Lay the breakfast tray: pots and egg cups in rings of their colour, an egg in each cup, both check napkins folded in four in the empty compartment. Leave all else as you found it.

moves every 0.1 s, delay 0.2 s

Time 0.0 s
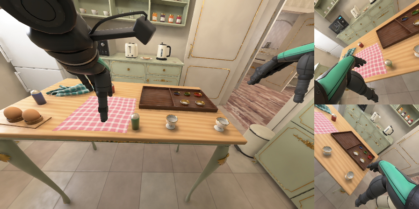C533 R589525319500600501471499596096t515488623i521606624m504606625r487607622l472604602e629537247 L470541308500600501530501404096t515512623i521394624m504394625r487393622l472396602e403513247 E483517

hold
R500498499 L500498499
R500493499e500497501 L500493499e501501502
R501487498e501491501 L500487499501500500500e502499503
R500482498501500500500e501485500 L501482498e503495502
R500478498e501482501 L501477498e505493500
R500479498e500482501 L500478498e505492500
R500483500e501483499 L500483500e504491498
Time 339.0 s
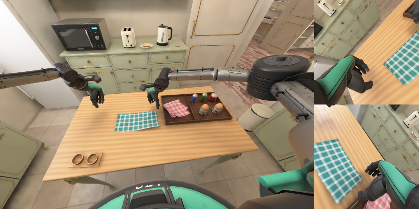C548 R499615355509598481442521579062t515508624i521585625m504585625r487586622l472588609e580539306 L417605343498597478495478403030t515476625i521430625m504430625r487431622l472428609e383528256 E492546

R501490495505482505500 L470497469514501499500
R501490496505482505500 L478498477510501499500
R502491497505482505500 L486499487506501499500
R502492497505482505500 L494500495
R502493497505485504500
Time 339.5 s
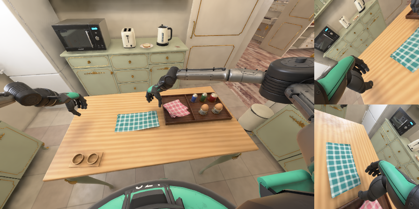C548 R499611354505600494419508558062t515508624i521585625m504585625r487586622l472588609e588539303 L404604331500600500492500400030t515476625i521430625m504430625r487431622l472428609e375533230 E492546

R502494498504489503500
R501496498502492502500
hold
hold
hold
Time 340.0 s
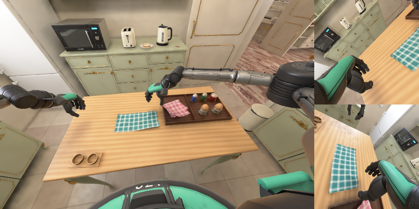C548 R500608353501600500409501542062t515508624i521585625m504585625r487586622l472588609e591540301 L404604330500600500492500400030t515476625i521430625m504430625r487431622l472428609e375533229 E492546

R495502498500498500500t500499500i500501500m500501500r500501500l500501500e496498502
R490505496500495500500
R482509494500490500500
R477514492500487500500
R471516490500484501500
R470517490500483501500
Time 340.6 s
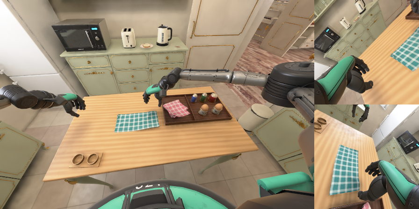C548 R496611352501600500406501535063t515507624i521586625m504586625r487586622l472589609e588541303 L404604330500600500492500400030t515476625i521430625m504430625r487431622l472428609e375533229 E492546

R470517489500483500500
R470516490500483500500
R472517490500483500500
R475518492500484501500e469514503
R479520493500488501500
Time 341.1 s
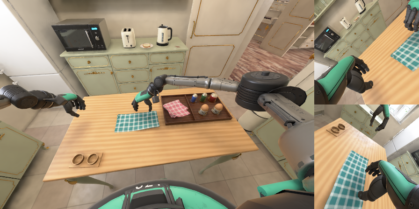C548 R479620346501600500400501503063t515507624i521586625m504586625r487586622l472589609e570552306 L404604330500600500492500400030t515476625i521430625m504430625r487431622l472428609e375533229 E492546

R483521494500492500500
R490521496
R495518498501499500500
R499511499
hold
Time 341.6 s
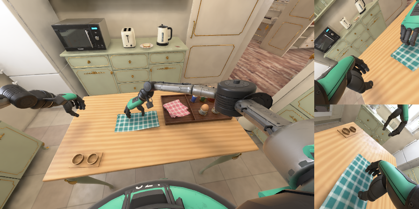C548 R471629343501600499401501487063t515507624i521586625m504586625r487587622l472589609e561557306 L404604330500600500492500400030t515476625i521430625m504430625r487431622l472428609e375533229 E492546

hold
hold
R501507500
R501513499
R502517497
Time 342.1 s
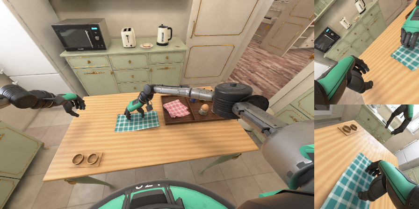C548 R470632343501600500401501487063t515507624i521586625m504586625r487587622l472589609e560559306 L404604330500600500492500400030t515476625i521430625m504430625r487431622l472428609e375533229 E492546

R501515497500500501500
R501510498
R501505499
Rt500501500
hold
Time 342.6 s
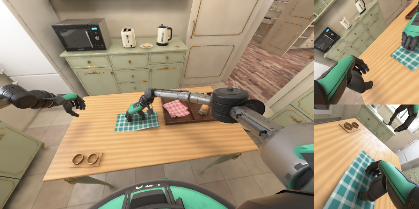C548 R471638343499600500401500487063t515507624i521586625m504585625r487587622l472589609e559562305 L404604330500600500492500400030t515476625i521430625m504430625r487431622l472428609e375533230 E492546

Rm500502501
Ri500501500
hold
hold
Rm500502501
Rm500503501
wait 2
Rt501502501
hold
Rm500503501
Rt501501500
Rt500502500i500498500m500499500r500496500l500497500
Rt500507500i500496500m500498500r500494500l500494500
Rt501514499i500492500m500496500
R501505499499500499500t501519498i500490499m500494499l500497499
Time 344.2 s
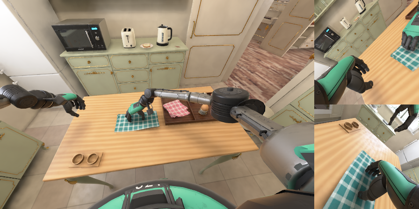C548 R471638343500600501401500487063t515507625i521586625m504586625r487585622l472586610e559562305 L404604330500600500492500400030t515476625i521430625m504430625r487431622l472428609e375533230 E492546

Rt501519497i500490499m500493499r500497500l500497500
Rt501512498m500493499r500495500l500495500
Rt500501500i500497500m500497500r500497500l500498500
Rt499490502i500503501m500502501r500502500l500502500
Rt499485502i500506501m500505501r500505500l500505500
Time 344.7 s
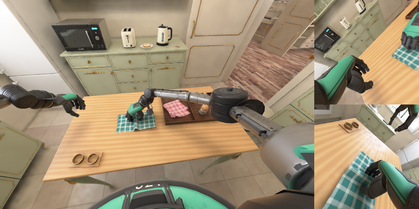C548 R471638343500600500401500487035t516527622i521576625m504578624r487579622l472580609e559562304 L404604330500600500492500400030t515476625i521430625m504430625r487431622l472428609e375533229 E492546

Rt499486501i500506501m500505501l500505500
Rt500487501i500506501m500504501
Rt500490500i500505500
Rt500493500i500505500
Rt500497500i500503500m500501501r500499500l500498500
